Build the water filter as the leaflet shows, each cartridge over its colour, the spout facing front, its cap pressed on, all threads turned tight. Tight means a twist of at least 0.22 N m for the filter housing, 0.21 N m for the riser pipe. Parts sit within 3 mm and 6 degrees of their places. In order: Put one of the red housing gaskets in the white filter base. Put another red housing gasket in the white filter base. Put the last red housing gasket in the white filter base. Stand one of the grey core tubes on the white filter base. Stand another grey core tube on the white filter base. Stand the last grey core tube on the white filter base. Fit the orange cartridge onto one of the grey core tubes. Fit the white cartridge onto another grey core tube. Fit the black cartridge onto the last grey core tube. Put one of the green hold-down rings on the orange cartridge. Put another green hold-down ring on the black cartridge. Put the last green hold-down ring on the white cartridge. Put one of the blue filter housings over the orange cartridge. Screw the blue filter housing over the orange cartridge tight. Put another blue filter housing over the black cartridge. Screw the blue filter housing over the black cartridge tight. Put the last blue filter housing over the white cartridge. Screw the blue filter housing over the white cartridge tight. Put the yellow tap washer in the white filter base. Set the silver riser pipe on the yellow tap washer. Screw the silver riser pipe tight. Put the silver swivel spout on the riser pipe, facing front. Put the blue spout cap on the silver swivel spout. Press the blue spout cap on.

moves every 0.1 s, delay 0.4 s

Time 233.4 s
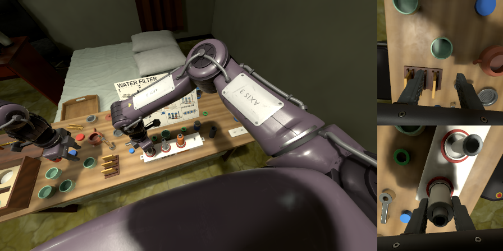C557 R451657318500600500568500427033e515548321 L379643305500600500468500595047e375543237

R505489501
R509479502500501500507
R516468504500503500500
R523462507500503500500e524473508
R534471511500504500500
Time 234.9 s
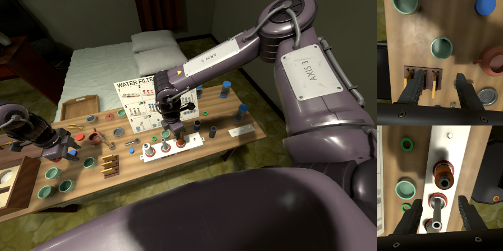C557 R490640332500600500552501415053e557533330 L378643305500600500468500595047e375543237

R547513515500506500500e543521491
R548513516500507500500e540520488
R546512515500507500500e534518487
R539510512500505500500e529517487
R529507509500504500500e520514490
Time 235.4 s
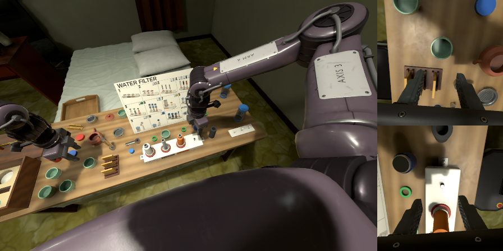C557 R516646341500600500542500409053e581539326 L378643305500600500468500595047e375544237

R515503504e507509496
hold
hold
R500499499
R501501499
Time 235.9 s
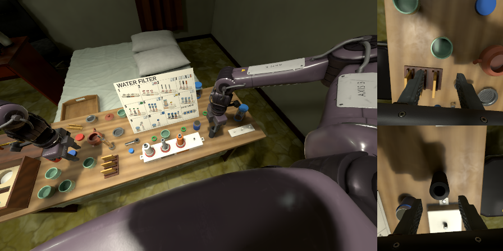C557 R536651348499600500532500405053e595546320 L378643305500600500468500595047e374543237

R501506499
R500513499
R500523499
R500529500
R501522499
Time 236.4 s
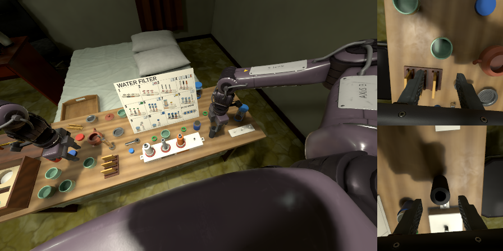C557 R536652348500600500532500405053e595547320 L378643305500600500468500595047e375543237

R501511499
R501504499
hold
hold
R500499499500500500476
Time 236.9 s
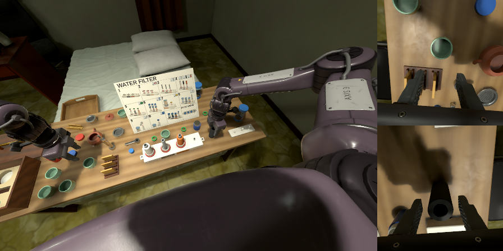C557 R536663348500600500532500405053e592552322 L378643305500600500468500595047e375543237

hold
hold
hold
hold
R501499499501500500493
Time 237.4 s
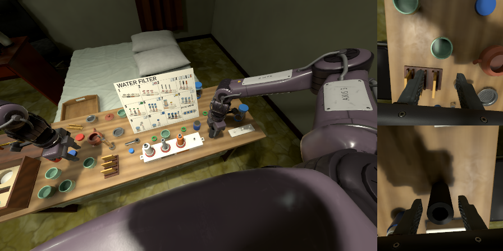C557 R536664348500600500532500405053e592552322 L378643305500600500468500595047e375543237

hold
hold
hold
R500489500
R500478499
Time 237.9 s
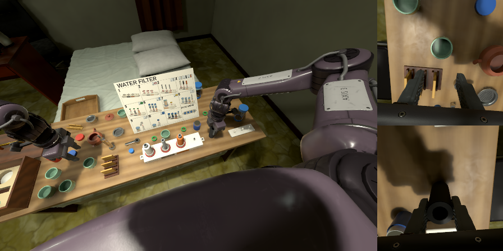C557 R536664348500600500532500405033e592552322 L378643305500600500468500595047e375543237

R501468499
R498463498e503483497
R483465492
R467469487
R459471485
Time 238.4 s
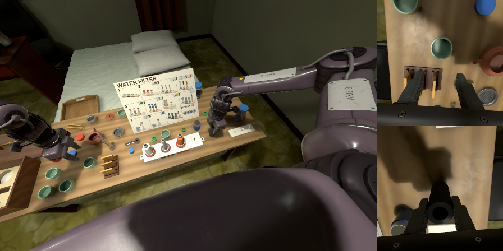C557 R536658348500600501532501405033e595549320 L378643305500600500468500595047e375543237

R458471484
R459472484e466486513
R459472484499500500500e461477511
R458473484e460475508
R457477483e457476505
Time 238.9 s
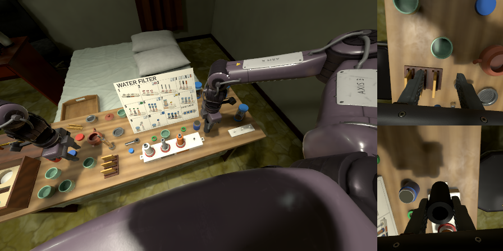C557 R522640343500600501532501405033e586541324 L378643305500600500468500595047e375543237

R454486483e454483504
R452494482e452494504
R452499482e451502503
R453501483e453505501
R461502485e460504498
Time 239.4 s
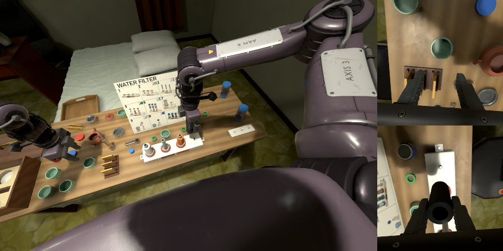C557 R498626334500600500532500405033e564530328 L378643305500600500468500595047e375543237

R473502489
R487501493
R497500497
hold
hold
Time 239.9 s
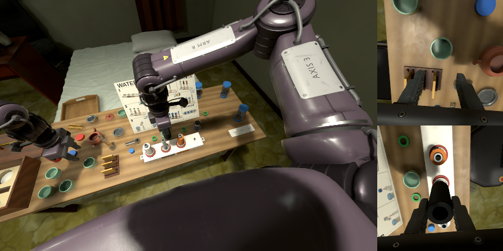C557 R474626325501600500532500405033e542531328 L378643305500600500468500595047e376543237

R506504501498500507500
R510508503496500514500
R513509504495500517500
R512508502495500515500
R506505500497500509500
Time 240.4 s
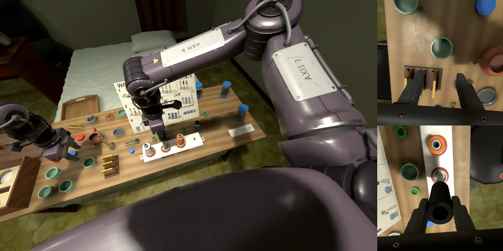C557 R471627324499600499532500405033e544532329 L378643305500600500468500595047e375543237

R501503499
R497501498500500501500
R495500498500500500500
R496501498501500495500
R497503498503500491500
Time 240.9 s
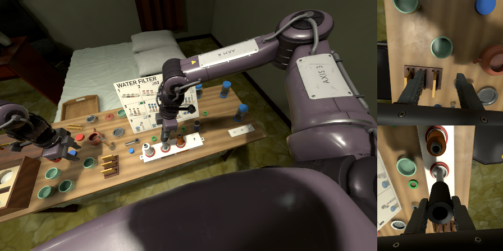C557 R475631326476597492532500405033e561539330 L378643305500600500468500595047e374543237

R496503498505500488500
R496505497505500486500
R496512497504500488500
R498521498503500492500e469506496
R501534499e478516498
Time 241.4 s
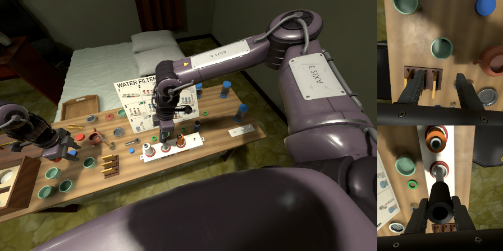C557 R473633325484599495532500405033e551537331 L378643305500600500468500595047e375543237

R502541499e486522500
R502531499e493520501
R501514500500499500500e495511500
R501505499500492500500e495503499
R501503498500485500500e496499499
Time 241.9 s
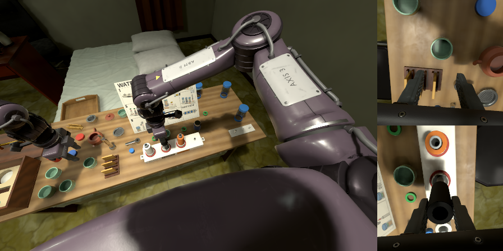C557 R471645325501600500532500405033e537543330 L379643305500600500468500595047e376543237

R501502499500483501500
R501502500500482501500
R502501500500482500500
R502503500501483500500
R501503500500490500500
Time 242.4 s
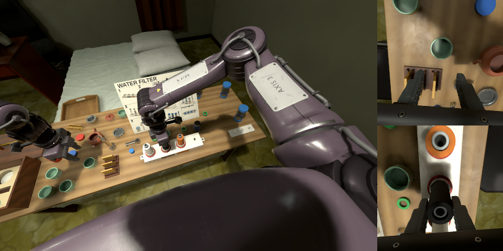C557 R471653324500600500546500411033e535545329 L378643305500600500468500595047e375543237

R501500500500497500500
hold
hold
hold
R501505499
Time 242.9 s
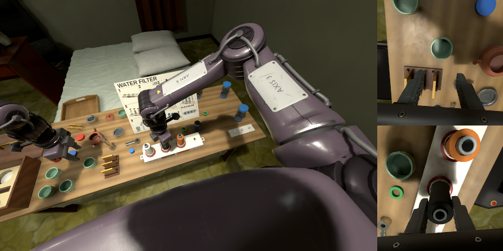C557 R471654325500600500568500426033e534544329 L378643305500600500468500595047e375543237

R501510499
R501508499
hold
hold
R502500499500500500514
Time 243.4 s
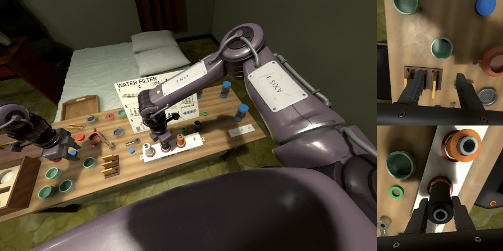C557 R471655325500600500568500426033e533545329 L378643305500600500468500595047e375543237

Re495498498
hold
hold
R501497500
R503488502500499500500
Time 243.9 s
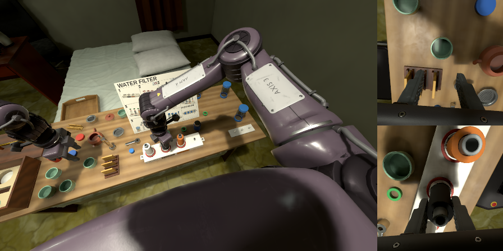C557 R471657325500600500568500426033e533545329 L378643305500600500468500595047e375543237

R507478506500497500500
R512468515500495500500
R518463524500492500503
R525472533500489500500
R529489539500488500500
